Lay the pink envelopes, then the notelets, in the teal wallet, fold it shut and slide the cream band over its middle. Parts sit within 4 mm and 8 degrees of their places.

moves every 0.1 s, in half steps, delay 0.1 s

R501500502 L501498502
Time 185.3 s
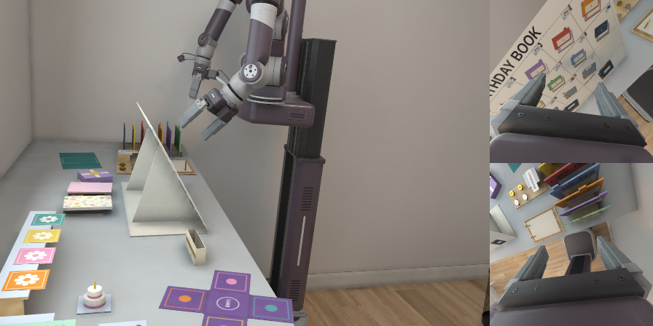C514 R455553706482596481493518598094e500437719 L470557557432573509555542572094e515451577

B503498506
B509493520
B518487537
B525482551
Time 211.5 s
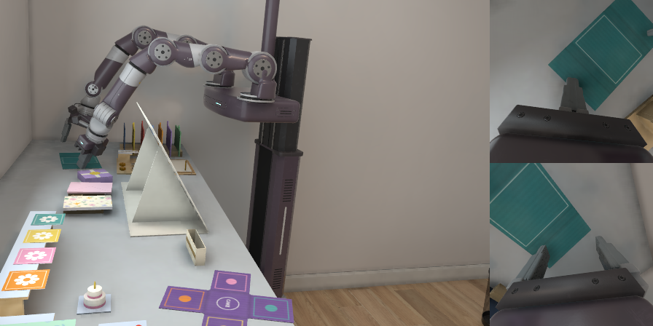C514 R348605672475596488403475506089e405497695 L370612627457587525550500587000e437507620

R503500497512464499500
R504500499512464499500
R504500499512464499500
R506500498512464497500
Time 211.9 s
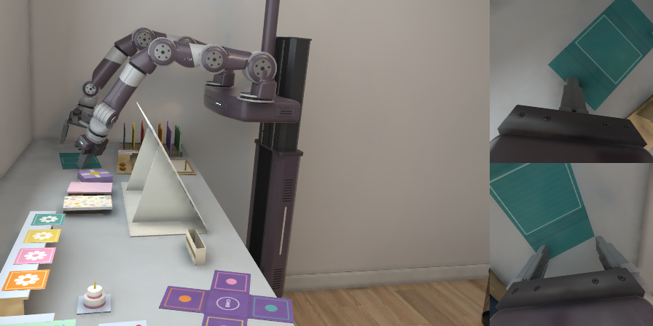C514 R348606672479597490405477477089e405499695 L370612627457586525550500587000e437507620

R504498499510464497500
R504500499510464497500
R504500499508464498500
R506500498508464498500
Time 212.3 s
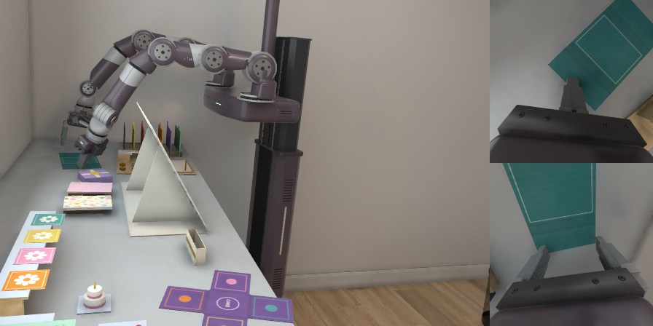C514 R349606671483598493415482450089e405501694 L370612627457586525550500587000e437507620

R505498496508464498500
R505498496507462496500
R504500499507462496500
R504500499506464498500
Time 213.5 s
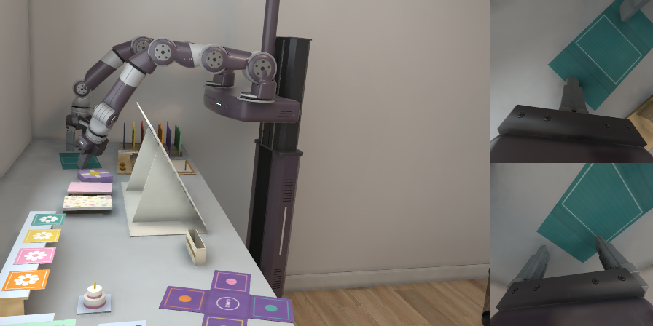C514 R351607670494600497482496402089e405507692 L370612627457586525550500587000e437507620

R505502494501462498500
R505502496501464496500
R505500496503464497500
R505500496503462497500
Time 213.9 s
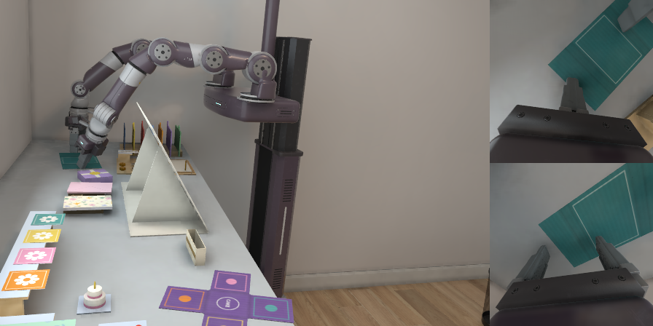C514 R351608669497600498510498401089e405509692 L370612627457586525550500587000e437507620

R507502496501462498500
R505502496501466498500
R505500496501472498500
R503500497501482498500
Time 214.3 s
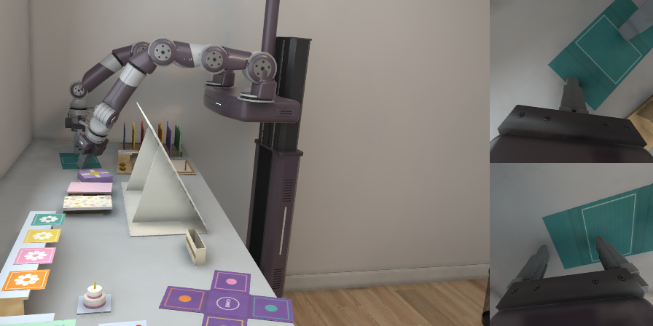C514 R352609668500600499537499407089e405512691 L370612627457586525550500587000e437507620

R504500499502492499500
hold
hold
hold
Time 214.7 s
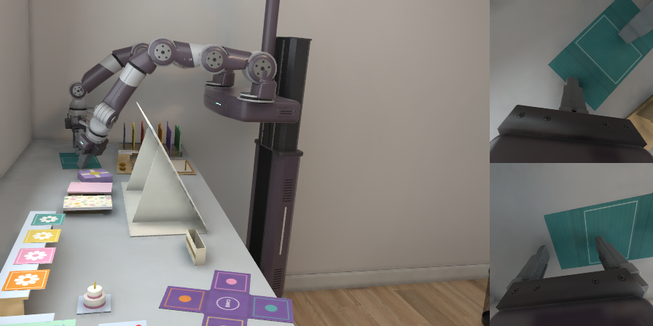C514 R352609668500600500542500409089e405513691 L370612627457586525550500587000e437507620

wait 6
R504496501
hold
hold
hold
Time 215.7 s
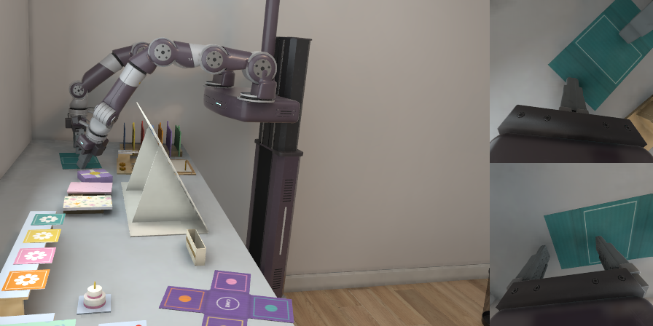C514 R352608668500600500542500409089e405512691 L370612627457586525550500587000e437507620

R501502498
R501506496498498499500
R503510495
R502514493
R503514495498500501500
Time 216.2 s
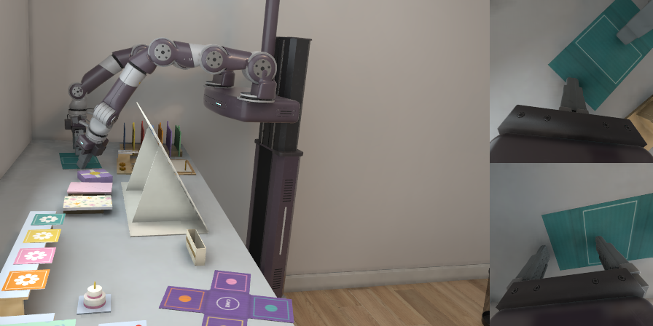C514 R352610667501600499543499410089e405515691 L370612627457586525550500587000e437507620

R503510497
R504506499
R502502499
hold
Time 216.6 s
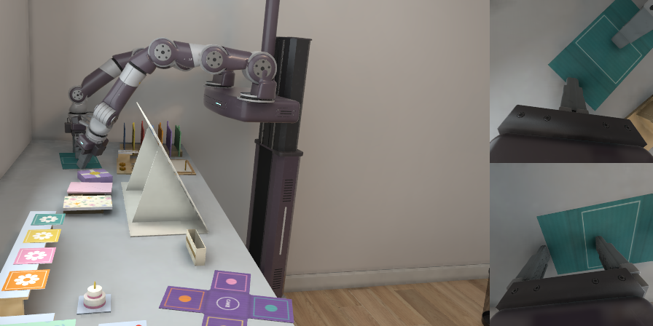C514 R352613666501600498543498410089e405518691 L370612627457586525550500587000e437507620

R502500499
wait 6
R503500497498500499500
R503500495
R505500494
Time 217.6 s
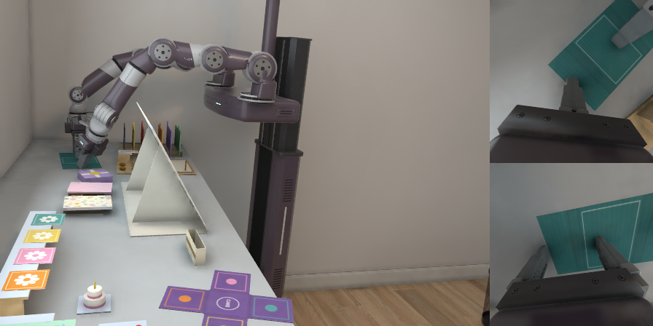C514 R352613666501600498542498409090e405518691 L370612627457586525550500587000e437507620

hold
R505500496
R505500496
hold
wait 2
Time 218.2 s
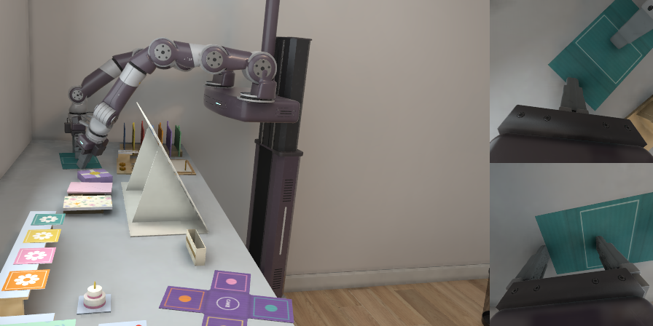C514 R352613666501600498543498410090e405518690 L370612627457587525550500587000e437507620

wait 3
R505500496498496499500
R508500498
R508498498493498506500
R505496496487498512500
R505494496481500514500
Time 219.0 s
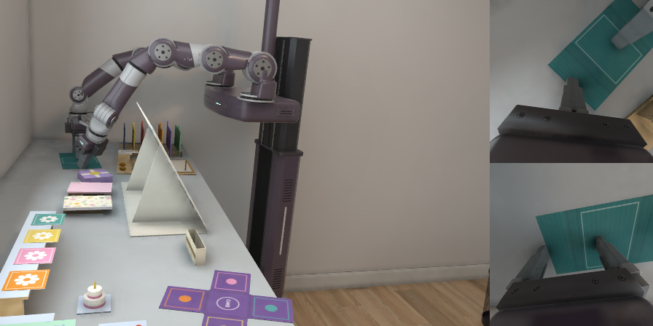C514 R353612666499600496544497410090e405515690 L370612627457587525550500587000e437507620

R505494496479502514500
R505492496477502515500
R505492496479502512500
R503496497485502506500
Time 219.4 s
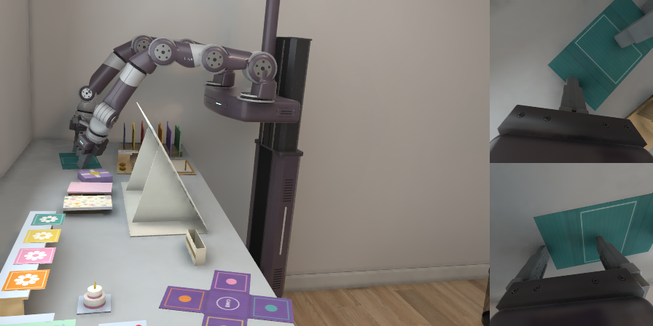C514 R353611666487598483545490411090e405505693 L370612627457587525550500587000e437507620

hold
hold
hold
R502496501 L503498503
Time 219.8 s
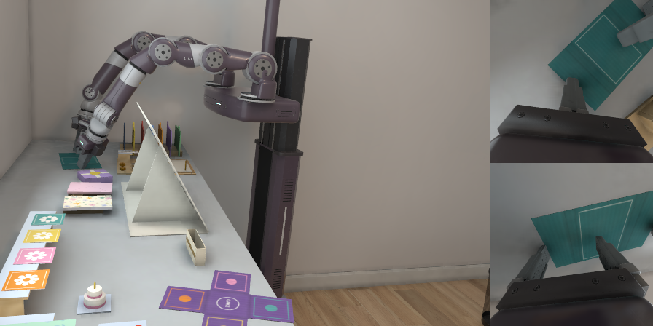C514 R353610665484596477544486411089e405503695 L370612627457587525550500587000e438507620

R502490501 L503492503500500500540
R502478501500504500500 L509474502500496500540
R505466503500508500500 L517456501500492500540
R511460501501516498500 L532442501500486500540
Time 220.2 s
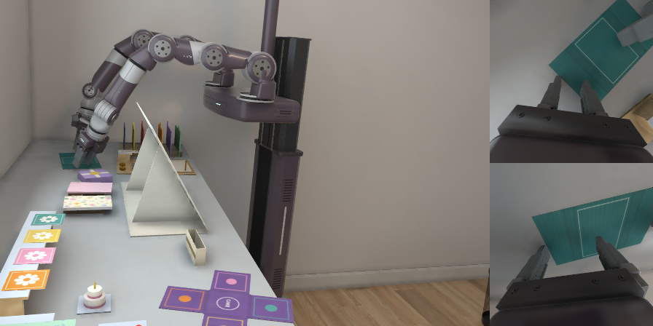C514 R353607666484596478542486411089e405500695 L370608627456587524548500588049e438504620

R515460500503526497500 L546436499500480500540
R516462498503530497500 L554438499500476500517
R516462498503532497500 L553444497500476500500
R516462498503532497500 L541462499500482500500
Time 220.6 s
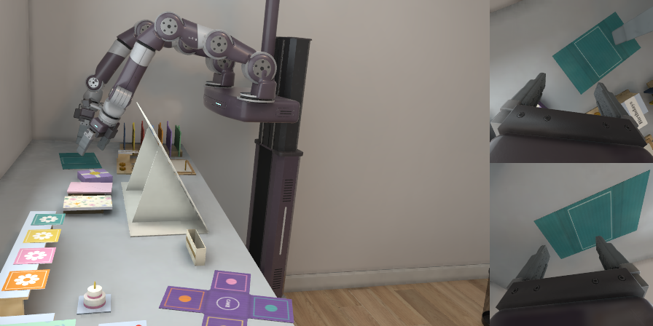C514 R356599666482597482524487404089e407492694 L379595627453586517534500594094e441487622

R516464498503532497500 L527478501499490498500
R516466498503532497500 L513492501499496498500
R516468498503528497500 L506498500
R510476497503520497500
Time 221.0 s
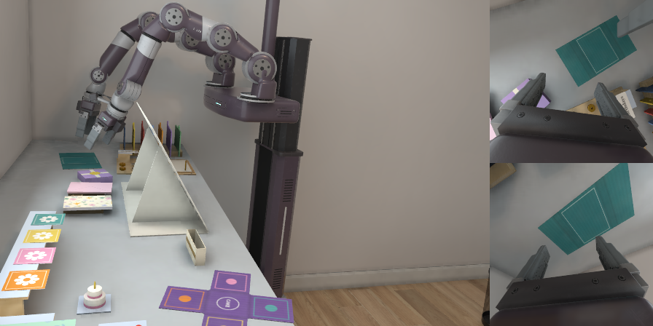C514 R359592665481597488503488401089e411484691 L383591627452587514528500596094e445480623

R508486498501512498500
hold
hold
hold
hold
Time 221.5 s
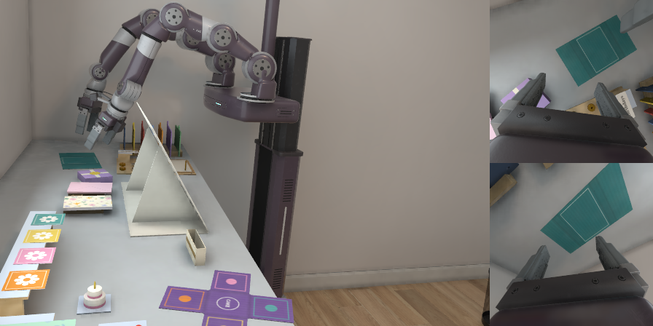C514 R360589665481598491493489401089e413482690 L384591627452587514528500596094e445480623

B503500496
B514501486
B528502472
B540502459
B545502453
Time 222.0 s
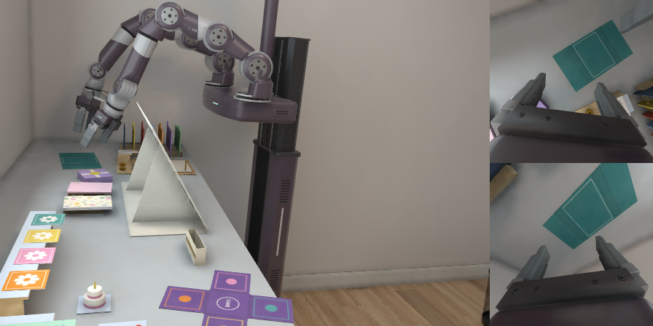C514 R355588669480598492489489401089e408482692 L377590630452587515532501595094e437480623

B545502454
B539502460
B528501471
B513501486
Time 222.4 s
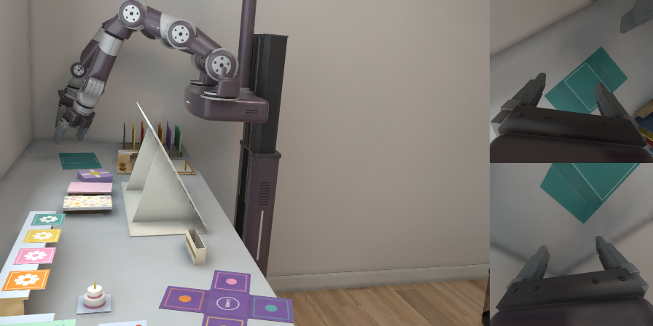C514 R337590680481598494477490403089e393482698 L354592639456587521543500590094e412480626

hold
hold
hold
hold
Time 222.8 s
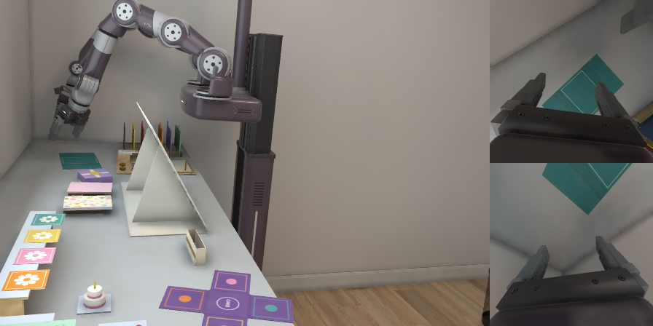C514 R334589685480598495473489404089e390481699 L349590643456587523546500589094e408479627

hold
hold
hold
hold
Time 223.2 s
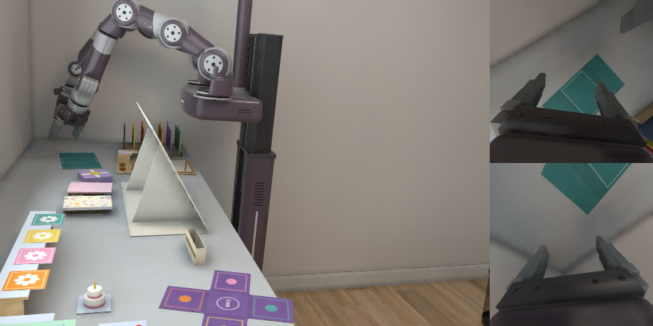C514 R333590685480598495473489404089e390482699 L349591643456587523546500589094e408480627

hold
R502498499500502500460 L505500494
R501500498498506501460 L510500483499496498500
R504502491494514500460 L521500458499492496500
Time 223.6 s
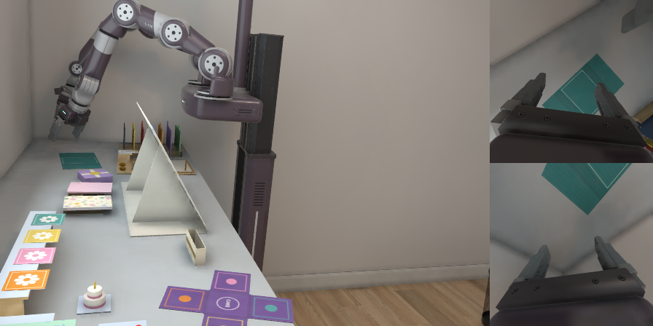C514 R333589685480598495473489404069e390482699 L349591643456587523546500589094e408480627

R507502488492522500460 L531500435498488492500
R506504486490528501470 L540502414497484490500
R505506482489534499500 L545502402497482488500
R507506481487536499500 L550504398495482489500
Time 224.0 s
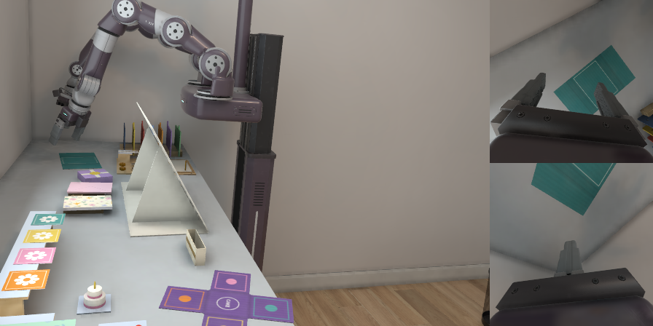C514 R334590682479597492459484410000e390482699 L355591629459589518538499592094e410477620

R507504481488534501500 L548504399495480489500
R505504482488534501500 L550504398496480487500
R506506484487534499500 L550504398496480487500
R506508484487534499500 L552506400495478489500
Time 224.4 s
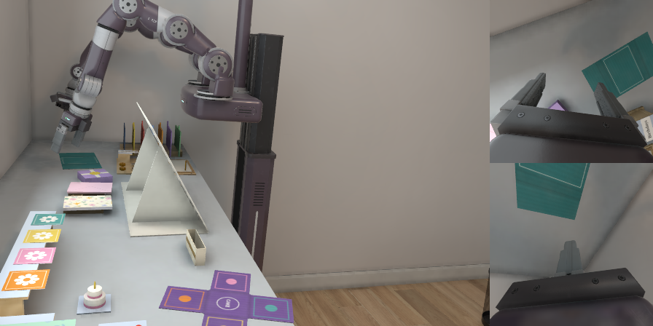C514 R335592678477597490436477426000e390483697 L364592607465593510525499597094e413475607

R508506483487536499500 L555508403495474491500
R508504483487536499500 L558512406498470492500
R506504484488534501500 L563514407500468492500
R506506484488534501500 L563516409500466492500
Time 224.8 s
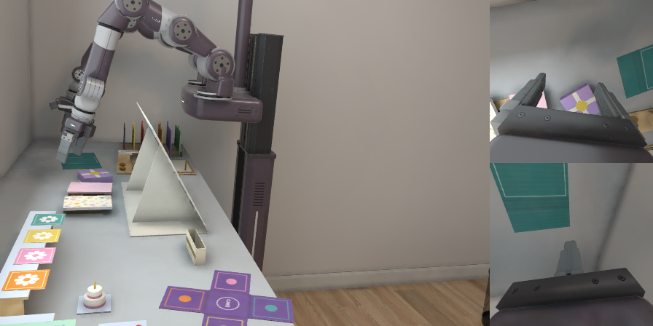C514 R336594675474596487419471449000e391483695 L375594586470595503506499600094e417474595

R506506484487534499500 L562518413498468494500
R506506484485534498500 L554518428498472494500
R507506481485534498500 L540518445499478496500
R508504479482532497500 L522514469499488496500
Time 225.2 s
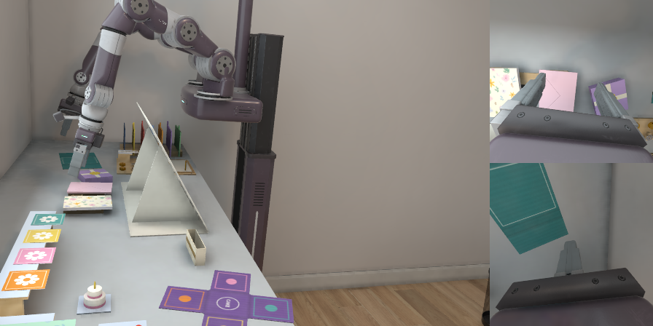C514 R337595671471595485409468474000e391484693 L388598568475597497483499599094e423476583

R510502476480530495500 L511508488
R510500476477528494500 L504502499498498501500
R511500474476528495500
R513500473476528495500
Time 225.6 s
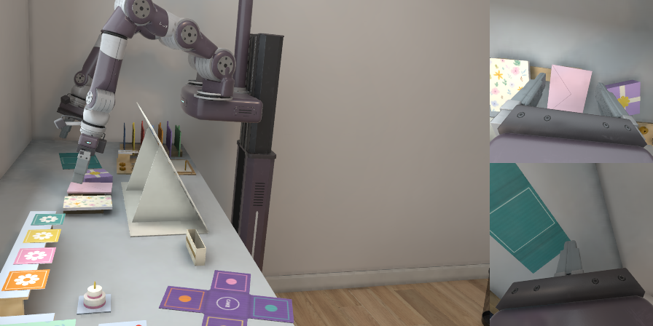C514 R338596666470593479405470501000e392485692 L391600563476597495477499597094e424479580

R511500474476528495500
R511500474475528493500
R511500474477528492500
R512500476477528492500
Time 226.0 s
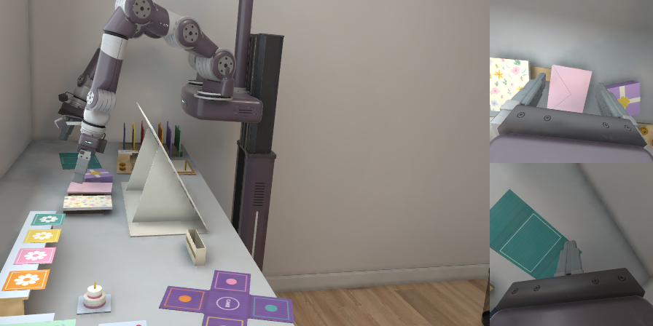C514 R341597660469590470406477526000e395488692 L391600563476597495477500597094e424479580

R512500476475528493500
R510498476476530495500
R510498476477528494500
R510498478479524493500
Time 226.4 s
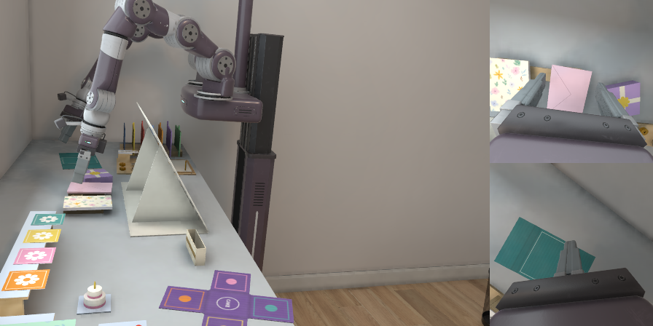C514 R343598654467586462414489549000e399491692 L391600563476597495477500597094e424479580

R510500483482520495500
R505500490487514498500
R505498494493508498500
hold
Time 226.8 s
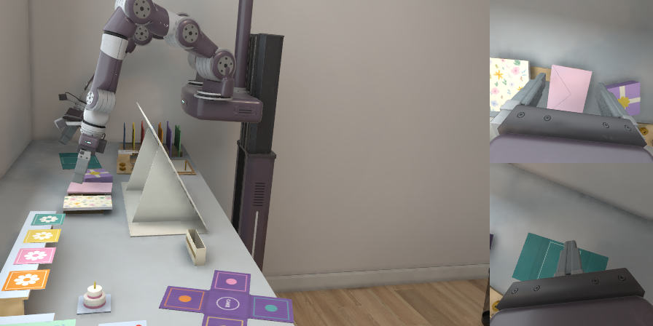C514 R345598650464582456422499563000e402494692 L391600563476597495477500597094e424479580

hold
hold
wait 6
R501500504 L502498506
hold
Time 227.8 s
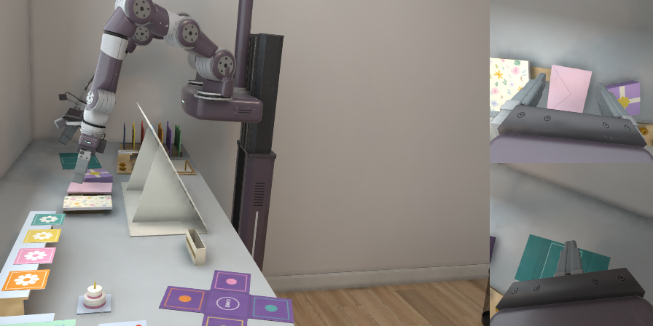C514 R345598650464582456423500564000e403494692 L391600563476597495477500597094e424479580

R501498504
hold
hold
L502502501
L502508501
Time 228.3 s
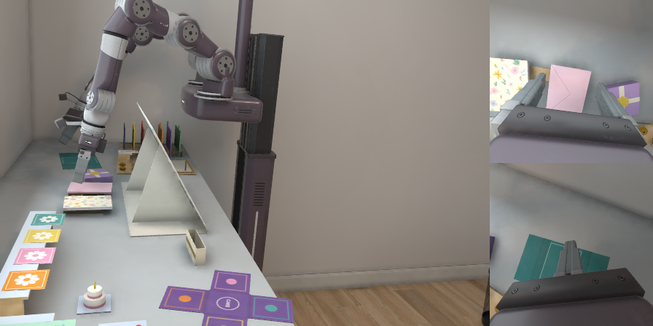C514 R345598650464582456423500564000e402494692 L391600563476597495477500597094e424479580

L502516501
L504524501500498500500
L504524501
L502520501
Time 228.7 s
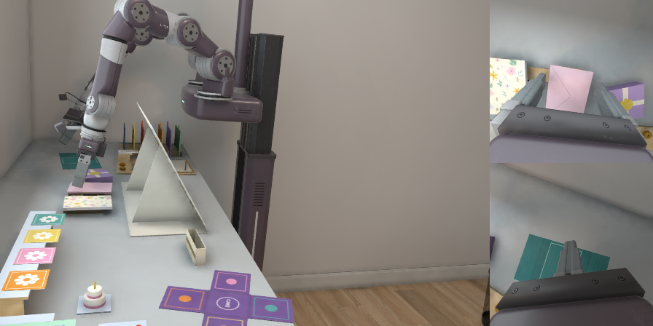C514 R345598650464582456423500564000e402494692 L391604563476597495477500597094e423482580

L502512501
L503506503
hold
hold
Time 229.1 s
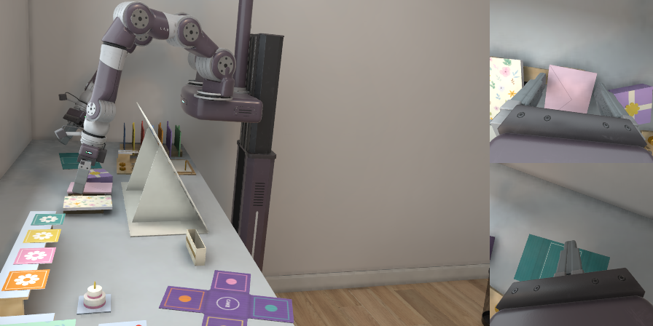C514 R345598650464582456423500564000e402494692 L391607563476597495476500597094e423485579

L501498502
L501498502500500500496
hold
L503498503500500500496
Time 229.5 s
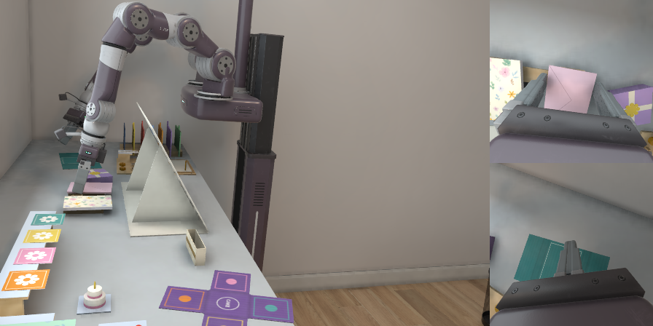C514 R345598650464582456423500564000e402494692 L391608563476597495476500597090e423486579

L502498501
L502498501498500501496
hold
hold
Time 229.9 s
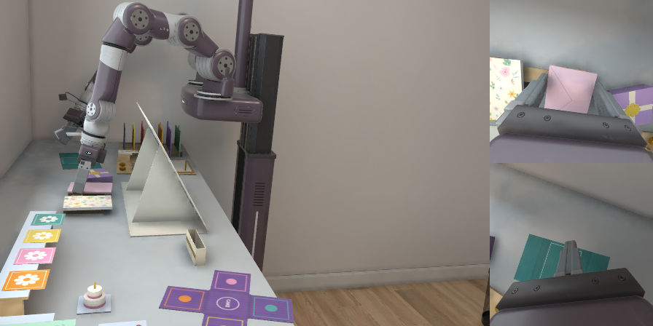C514 R345598650464582456423500564000e402494692 L391608563476597494477500597087e423486579

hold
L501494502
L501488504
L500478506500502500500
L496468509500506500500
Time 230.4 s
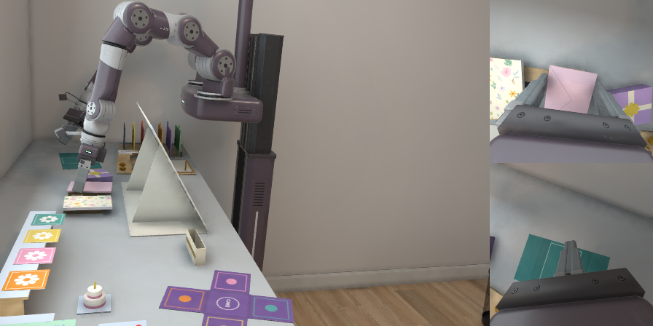C514 R345598650464582456423500564000e402494692 L391607563476597494477500597087e423485580

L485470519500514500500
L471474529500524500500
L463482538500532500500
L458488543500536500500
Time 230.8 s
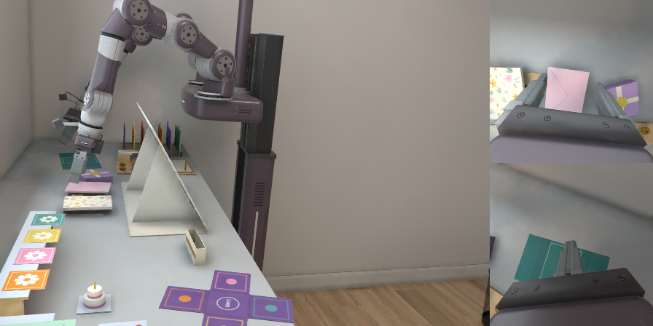C514 R345598650464582456423500564000e402494692 L387601566476597496487500599088e421479582

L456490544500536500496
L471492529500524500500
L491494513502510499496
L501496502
